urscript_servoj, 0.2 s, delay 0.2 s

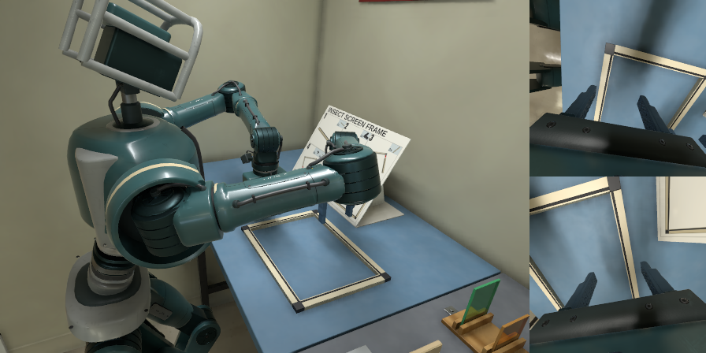R joints 103 18 -107 81 -76 79 -31, 510 -61 932, 0 -1 -100, 100 1 0, 78. L joints 102 19 -98 117 99 -80 8, 327 9 943, 0 -2 -100, 100 1 0, 73. Torso joints 356. Base. Camera 7 -715 1436, 36 82 -44, 92 -40 1
servoj([1.7954, 0.3100, -1.8749, 1.4115, -1.3218, 1.3853, -0.5385]) # right
rq_move(74) # right
servoj([1.7828, 0.3323, -1.7044, 2.0482, 1.7196, -1.4013, 0.1342]) # left
rq_move(85) # left
set_torso([0.356])
set_base([0.000, 0.000, 0.0000])

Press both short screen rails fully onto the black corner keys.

servoj([1.9206, 0.5853, -1.8856, 1.6590, -1.2890, 1.4460, -0.5747]) # right
rq_move(48) # right
servoj([1.8334, 0.3720, -1.6410, 1.8769, 1.8149, -1.5030, -0.0668]) # left
rq_move(43) # left
